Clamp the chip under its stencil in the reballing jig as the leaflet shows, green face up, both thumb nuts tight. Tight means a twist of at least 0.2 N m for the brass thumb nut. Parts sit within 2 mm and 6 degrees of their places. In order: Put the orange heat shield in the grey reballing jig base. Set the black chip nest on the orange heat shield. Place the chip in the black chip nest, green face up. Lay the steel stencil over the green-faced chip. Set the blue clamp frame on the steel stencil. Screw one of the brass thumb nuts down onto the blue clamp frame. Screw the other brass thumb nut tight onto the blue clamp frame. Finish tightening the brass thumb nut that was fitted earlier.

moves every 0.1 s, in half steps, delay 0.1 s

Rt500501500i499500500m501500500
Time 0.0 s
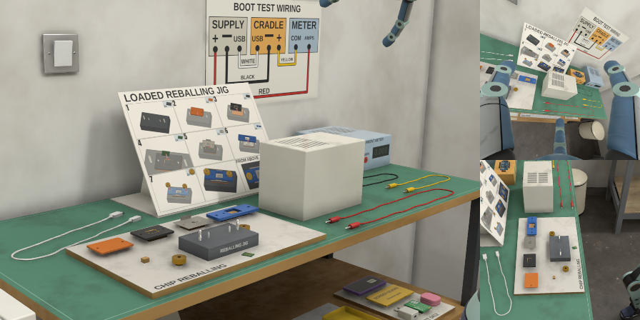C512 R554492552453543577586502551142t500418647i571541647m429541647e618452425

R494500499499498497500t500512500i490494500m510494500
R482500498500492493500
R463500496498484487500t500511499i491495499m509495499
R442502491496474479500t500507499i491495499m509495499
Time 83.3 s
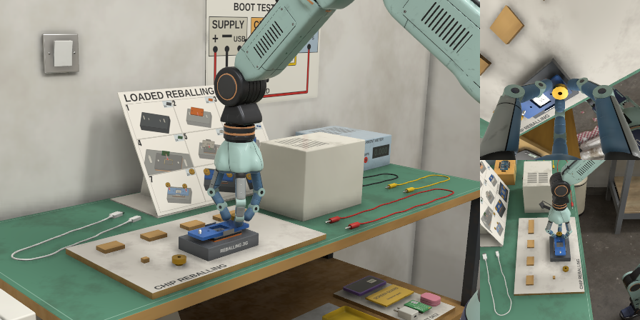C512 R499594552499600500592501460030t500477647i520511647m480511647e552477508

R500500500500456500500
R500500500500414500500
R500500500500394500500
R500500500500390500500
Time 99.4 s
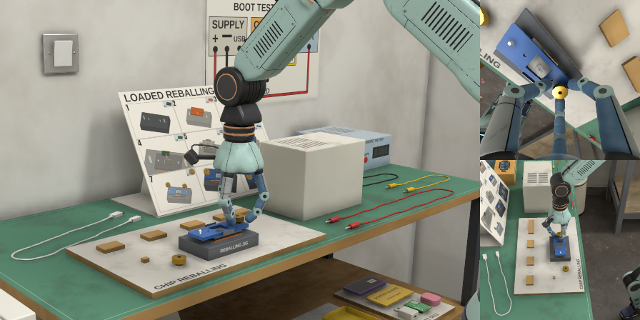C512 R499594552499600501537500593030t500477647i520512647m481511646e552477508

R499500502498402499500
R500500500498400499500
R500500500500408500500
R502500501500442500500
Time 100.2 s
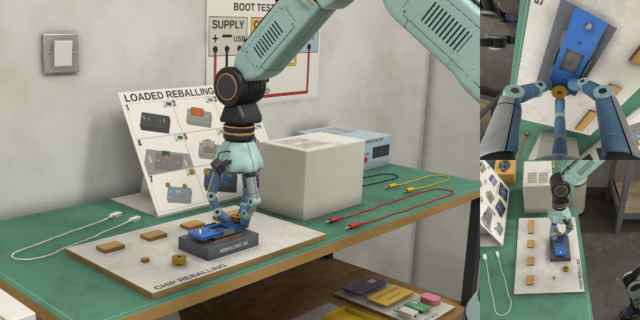C512 R499594552499600500441499581030t500477647i520512647m481511646e552477508

Rt500506500i495497500
Rt500500499i495497499m500500501
Rt500504498i495497498m504498498
Rt500508497i492495496m508495496
Rt500507498i494497497m506496497
hold
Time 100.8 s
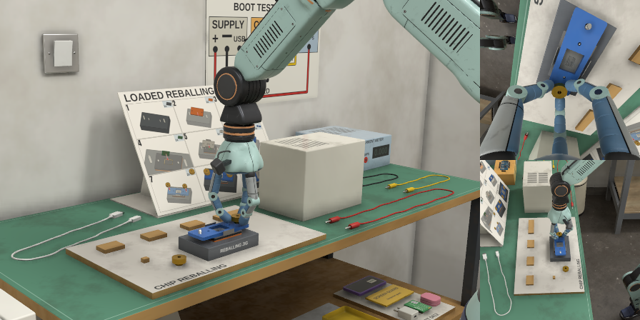C512 R499594552499600500441499581021t500481647i515509647m483509646e552477508

hold
Ri495496497
R500500500500522500500m506497497
R500500500500560500500
R500500500500586500500i493497497m506496497
R500500500500596500500t500506497m505495497
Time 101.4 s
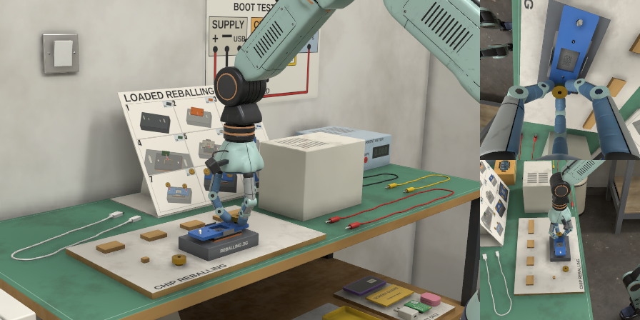C512 R499594552499600500459500591021t500481647i516509647m484510646e552477508

R500500500500596500500t500507497i491496496m506494497
R500500500500596500500
R500500500500596500500
R500500500500596500500m507494496
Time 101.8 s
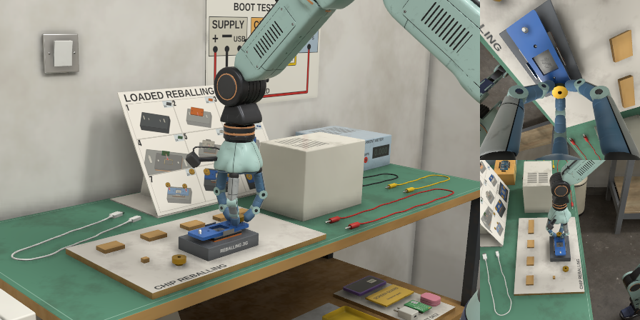C512 R499594552499600500529500596021t500482647i516509647m484510646e552477508

R500500500500596500500
R500500500500596500500
R500500500500596500500
R500500500500596500500
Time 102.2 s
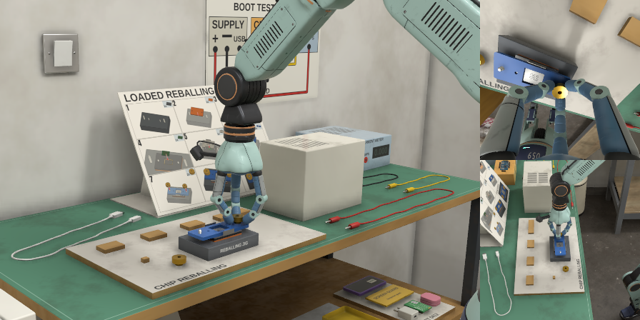C512 R499594552499600500585501552021t500482647i516509647m484510646e552477508

R500500500500596500500
R500500500501596498500
R500500500501574498500
R498500499500536500500
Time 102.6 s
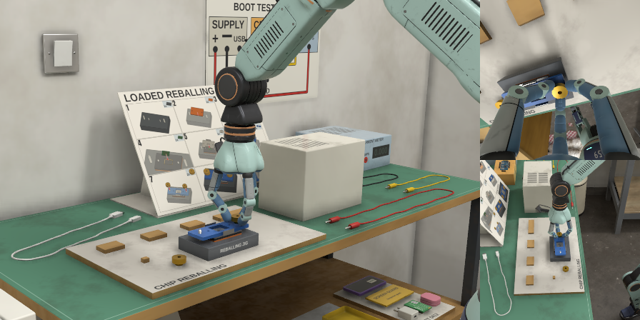C512 R499594552499600500599501483021t500482647i516509647m484510646e552477508

Rm506493496
R500500500500502500500
Ri490496495
hold
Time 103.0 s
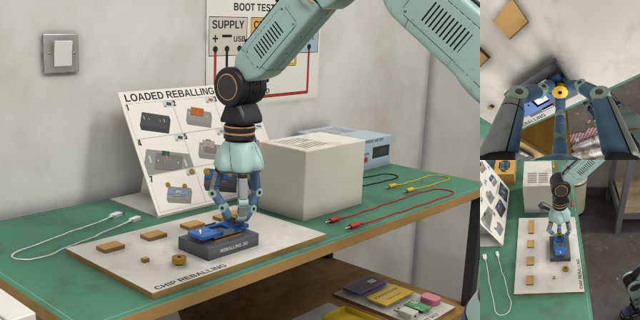C512 R499594552499600500595501468021t500482647i516509647m484510646e552477508

Rt500503499i495498498m503497499
Rt500499500i500499500m501500500
Rt500498500i502501500m498501500
Rt500496500i504502500m497502500
Rt500496500i504502500m496502500
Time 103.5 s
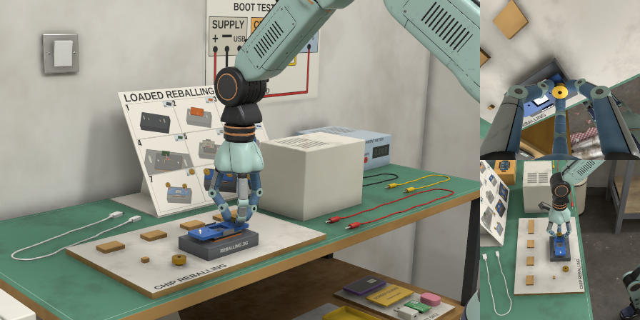C512 R499594552499600500595501467024t500480647i517510647m483511647e552477508

Rm498501500
Rt500498500
hold
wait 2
R500492500
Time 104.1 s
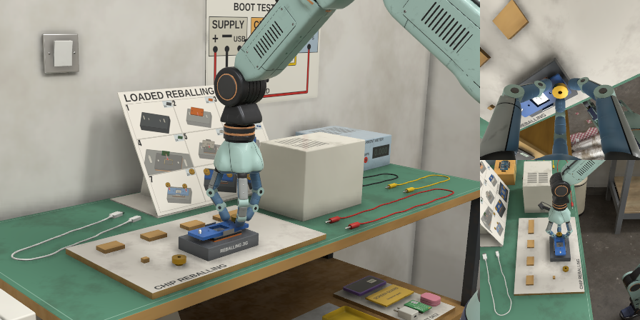C512 R499594552499600500595501467031t500476647i521512647m480512646e552477508

R498482499500498500500
R496474495500488500500
R492472490500472500500t500498500i502501500m498501500
R483480482500446500500m497501500
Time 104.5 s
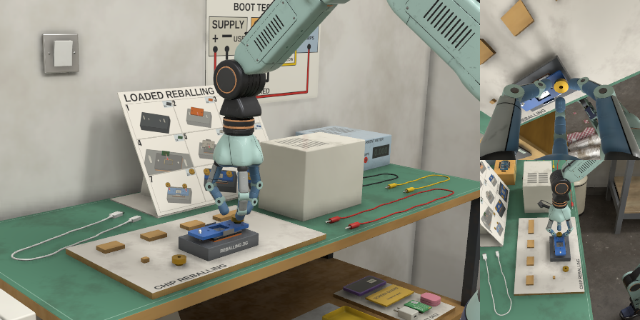C512 R499590551499600500596501474031t500476647i521512647m480512646e552475507

R477492472500424500500t500498500
R473500467500412500500
R473500467500406500500
R473500464500404500500
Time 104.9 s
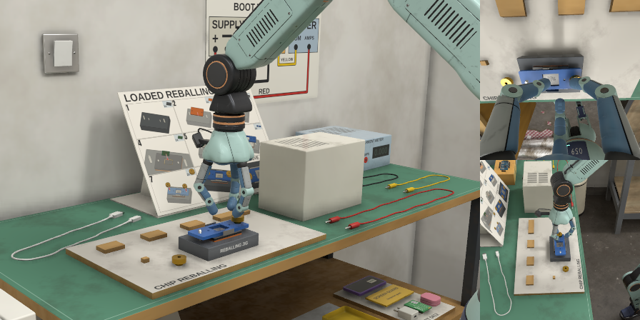C512 R494588545499600500595501532036t500474647i523513647m478513646e551474504

R473500464500404500500
R471500466500404500500
R471500466500404500500
R473500464500404500500
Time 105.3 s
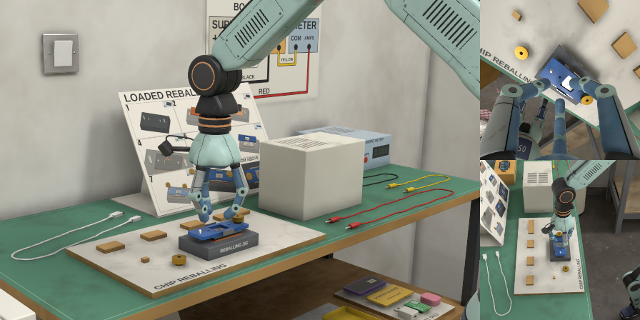C512 R488588538499600501550500587036t500474647i523513647m477513646e549474500

R473500464500404500500
R471500466498404499500
R471502466498404499500
R473506467500406500500
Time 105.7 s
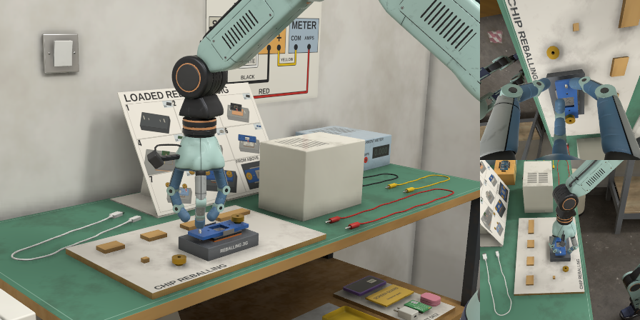C512 R481588530500600500480500598036t500474647i523513647m477513646e546475497

R473510464500404500500
R475524468500412500500
R479538473500424500500
R485538482500448500500
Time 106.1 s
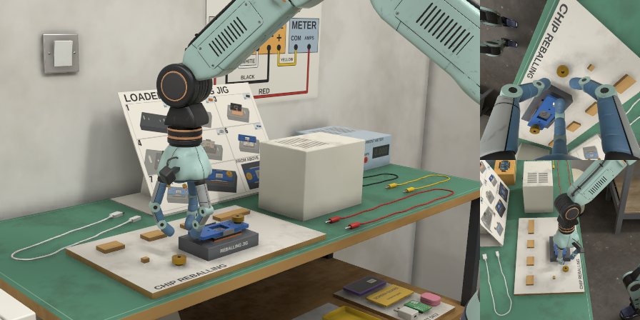C512 R476592523500600501422499562036t500474647i523513647m477513646e542478494

R492526490500472500500
R498512496
hold
R500500500
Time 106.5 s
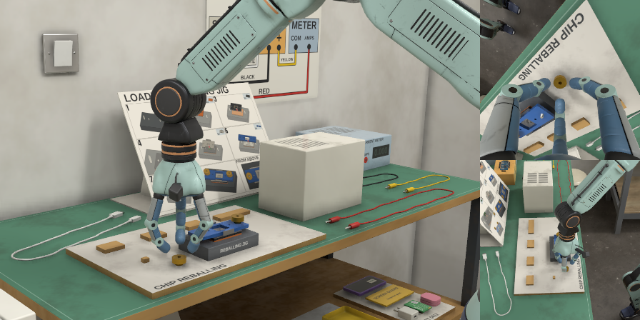C512 R474597521500600501411499546036t500474647i523513647m477513646e539481494

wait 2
R500508500
R500516500497498501500
R498522499
R498524499
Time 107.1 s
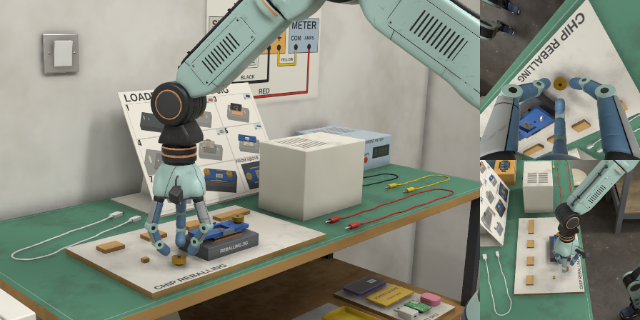C512 R474599520500600500411500546036t500474647i523513647m477513646e538482494

R501522498
R501516498
hold
hold
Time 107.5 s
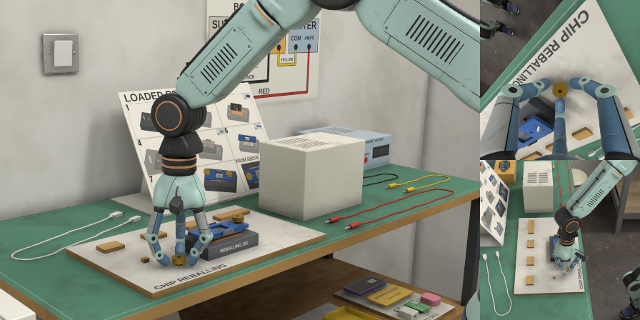C512 R474603520499600499411500546036t500474647i523513647m477513646e537485495

Rt500506500i494497499m504498500
hold
Rm504498500
Rt500506500i496498500m504498500
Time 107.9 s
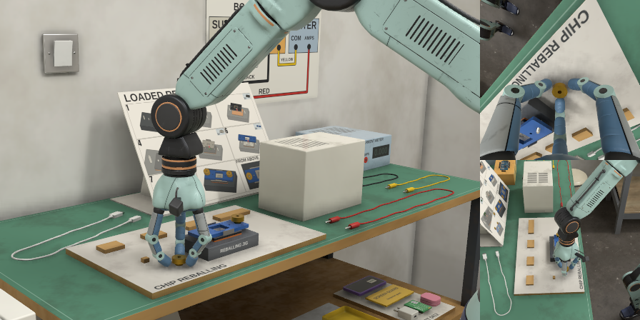C512 R474604520499600500411500546029t500478647i519511647m480512646e536485495

Rt500505500i496498500m504498500
Rt500501499m504498500
Rt500503498i497498498m503498498
Rt500506497i493496496m507495496
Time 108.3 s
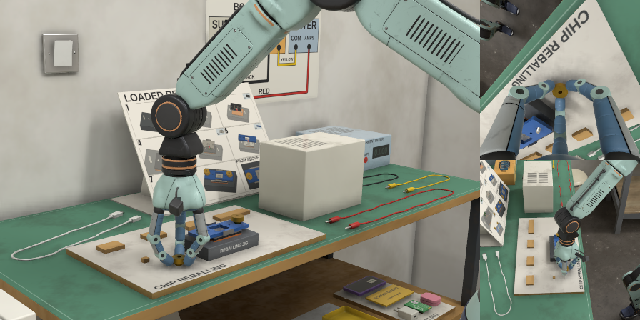C512 R474604520499600500411500546023t500481647i516510647m482511647e537485495

Rt500508497i492495496m508495496
hold
hold
R500490500
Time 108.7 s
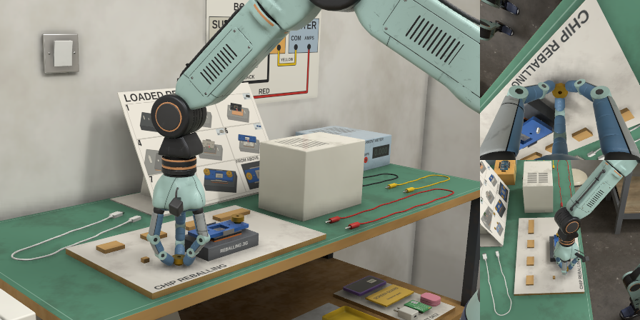C512 R474604520499600500411500546021t500482646i515509646m483510646e536485495

R500478500
R502460501500498500500
R502446501500492500500
R503444507500470500500
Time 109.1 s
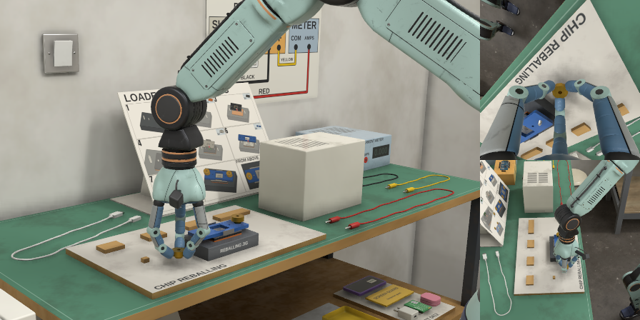C512 R474599520499600500411499545021t500482646i515509646m483510646e538482494

R505456510500448500500
R506472513500426500500
R509488515500410500500
R508496517500404500500
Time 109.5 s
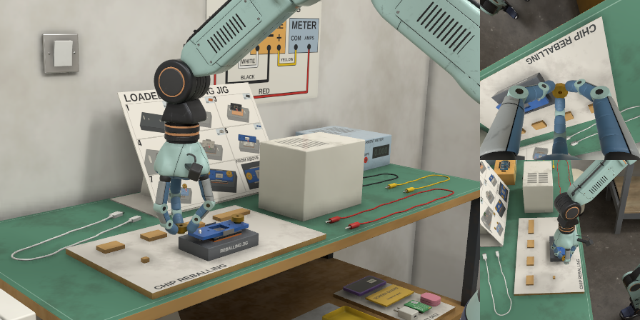C512 R475589522499600500401499510021t500482646i515509646m483510646e542477494

R508498517500402500500
R510500518500402500500
R510500518500404500500
R510500518502402501500
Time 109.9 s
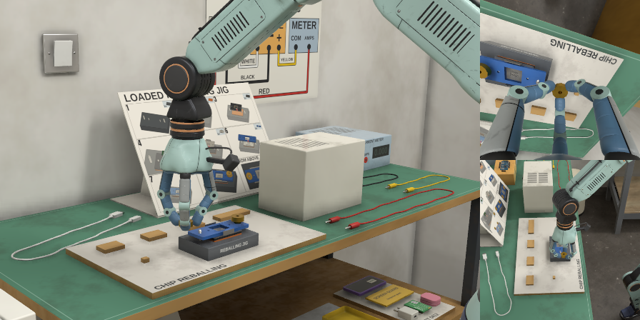C512 R477589526499600499419499441021t500482646i515509646m483510646e543477495

R508500517502402501500
R508500517500404500500
R510500518500402500500
R510500518502400501500i494494496m509496496
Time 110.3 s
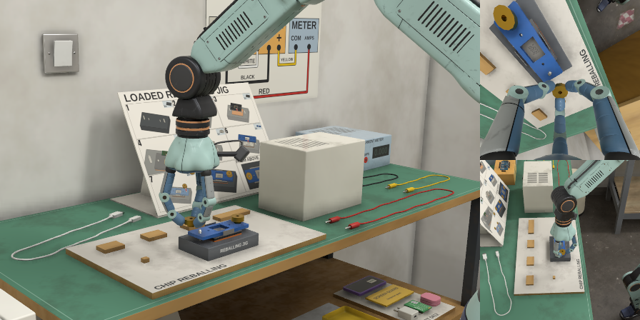C512 R479589530499600499479499402021t500482646i515509646m483510646e544477497

R510500518502402501500
R509502515500408500500
R508504514500418500500
R505506510500442500500
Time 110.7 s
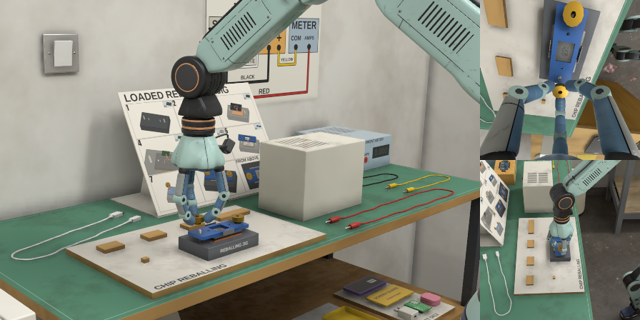C512 R481589534499600499549500413021t500482646i516509646m484510646e545477499

R504508505500468500500
R501504503502484501500
hold
R500500500500500500500i492496497m507495497
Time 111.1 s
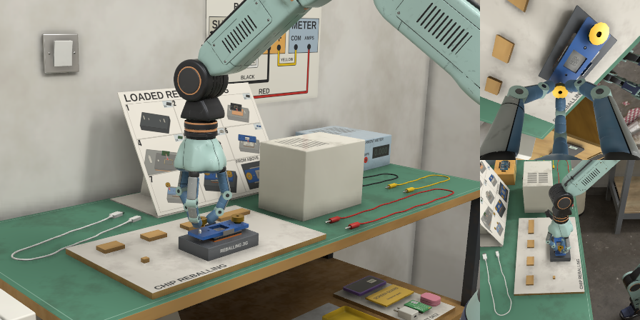C512 R482590535499600500573500432021t500482646i516509646m484510646e545478500

hold
hold
hold
hold
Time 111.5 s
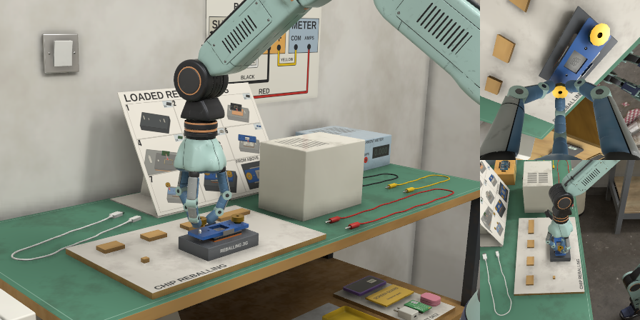C512 R482590535499600500573500432021t500482646i516509646m483510646e545478500

R500502500
R501506498
R501510498
R500512500
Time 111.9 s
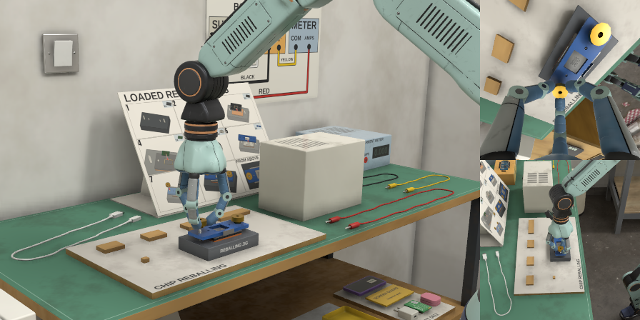C512 R482591535499600500573500432021t500482646i516509646m483510646e545478500

R500512500
R500508500
R501504498
hold
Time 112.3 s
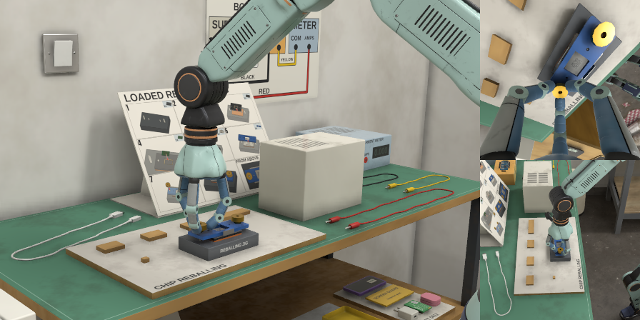C512 R482593535499600500573500432021t500482647i516509646m483510646e544479500

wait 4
R500502500501546498500
R500502500501592498500
R501502498500608500500
R500502500500608500500
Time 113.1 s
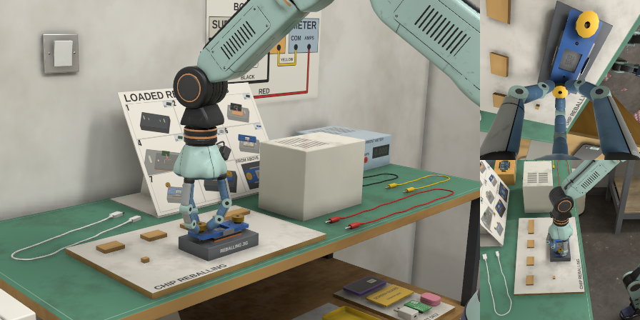C512 R482593535500600500546500411021t500482647i516509646m484510646e544479500

R500502500500608500500
R498502499500608500500
R498502499500610500500
R500502500500610500500
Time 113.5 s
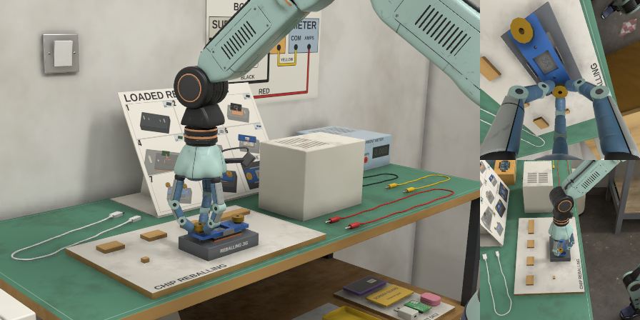C512 R482593535499600500467500405021t500482647i516509646m484510646e544479500

R500502500500608500500
R498502499500608500500
R498502499500610500500
R499502502500610500500
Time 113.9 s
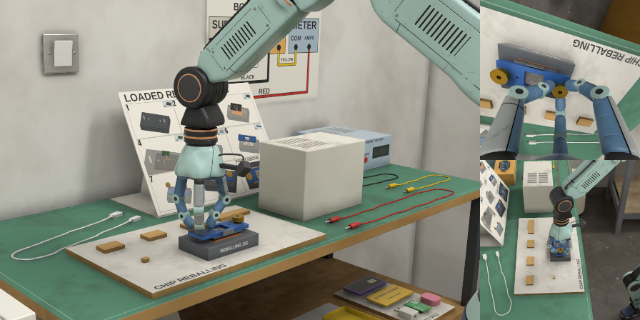C512 R482593535500600500409500459021t500482647i516509646m484510646e544479500

R499502502500608500500
R500502500500610500500
R500502500500610500500
R499502502500610500500
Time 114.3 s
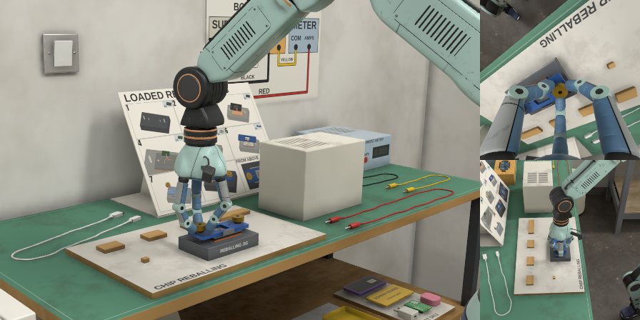C512 R482593535500600500408500540021t500482647i516509646m484510646e544479500

R499502502500610500500t500506498i492496496m506494496
R500502500500608500500
R500502500500608500500
R500502500500608500500
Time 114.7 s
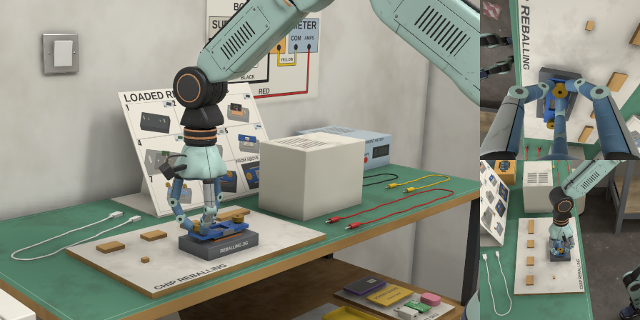C512 R482593535500600500467500594021t500482647i516509646m484510646e544479500

R502502501501610498500
R502502501501608498500
R500502500500608500500
R500502500500608500500
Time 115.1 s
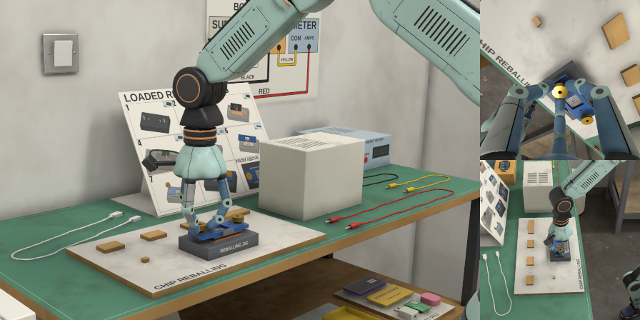C512 R482593535500600500547500588021t500482647i516509646m484509646e544479500

R500502500501610498500
R500502500501608498500
R500502500502610501500
R500502500500602500500t500505498i494497497m505496498
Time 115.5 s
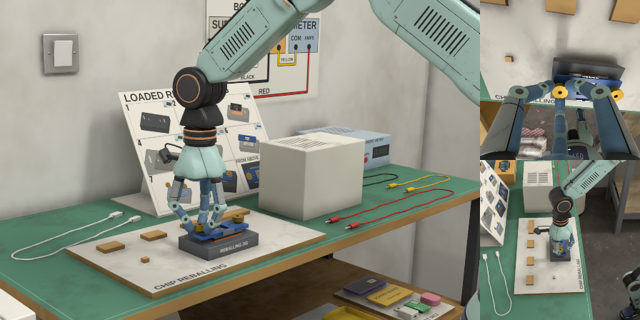C512 R482593535500600499597500526021t500482647i516509646m484509646e544479500

R501502498500564500500t500502499i498499499m502499499
Rt500499500i501500500m499501500
Rt500497500i503502500m497502500
R500502500t500497500
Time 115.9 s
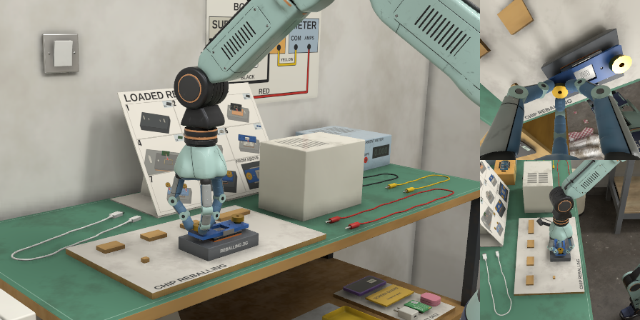C512 R482593535499600500597501478023t500481647i517509646m483510646e544479500

hold
R500500500500492500500t500498500m500499500
R500500500500456500500m500500501
R500500500500414500500i501501501
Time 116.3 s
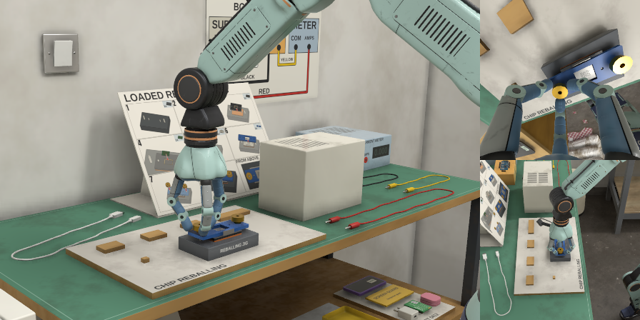C512 R482594535499600500598501480028t500478647i519511646m481511646e544479500

R500500500500394500500
R500500500500392500500m499500500
R500500500500392500500
R500500500500392500500
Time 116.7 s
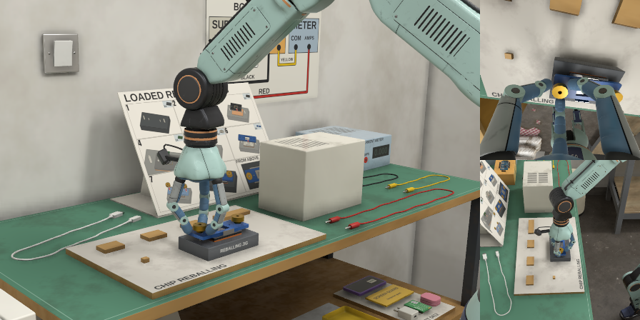C512 R482594535500600500587500550030t500477647i520511647m481511647e544479500

R500500500500392500500
R500500500500390500500
R500500500498392499500
R500500500498390499500
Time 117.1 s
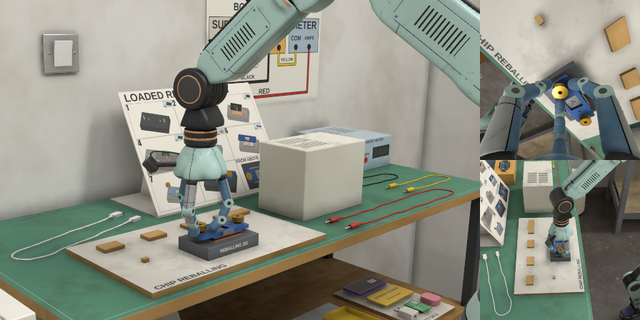C512 R482594535500600500523500597030t500477647i520511647m480511647e544479500

R499502502499394502500
R500500500499394502500
R500500500500392500500
R500500500500390500500
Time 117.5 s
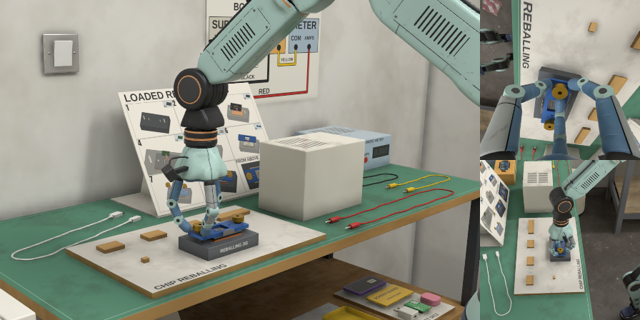C512 R482594535499600500444500583030t500477647i520511647m480511647e544479500

R500502500500390500500
R500500500500392500500
R500500500500390500500
R500500500500390500500
